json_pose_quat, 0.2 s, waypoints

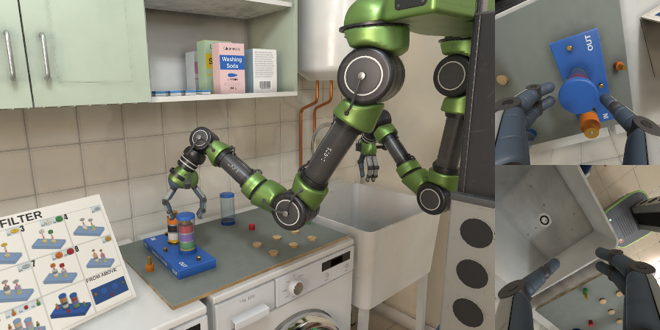R 444 -294 190, 0 0 -100, -87 49 0, 52, tips 0 -35 145, 12 34 147, -12 34 146. L 576 440 167, 0 0 -100, 41 91 0, 67, tips 0 43 145, 12 -42 147, -12 -41 146. Base. Camera -408 932 546, 78 -59 -21, -60 -80 -3
{"right": {"position": [0.444, -0.294, 0.190], "rotation": [0.002, 0.506, -0.863, 0.002], "gripper": 0.052, "thumb": [0.000, -0.035, 0.145], "index": [0.012, 0.034, 0.147], "middle": [-0.012, 0.034, 0.146]}, "left": {"position": [0.576, 0.440, 0.167], "rotation": [0.000, 0.208, 0.978, 0.000], "gripper": 0.067, "thumb": [0.000, 0.043, 0.145], "index": [0.012, -0.042, 0.147], "middle": [-0.012, -0.041, 0.146]}, "base": [0.000, 0.000, 0.000]}

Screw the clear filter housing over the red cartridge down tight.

{"right": {"gripper": 0.053, "index": [0.012, 0.035, 0.147], "middle": [-0.012, 0.035, 0.146]}, "left": {"position": [0.576, 0.440, 0.166], "rotation": [0.000, 0.109, 0.994, 0.000], "gripper": 0.057, "thumb": [0.000, 0.038, 0.145], "index": [0.012, -0.037, 0.146], "middle": [-0.012, -0.036, 0.146]}}
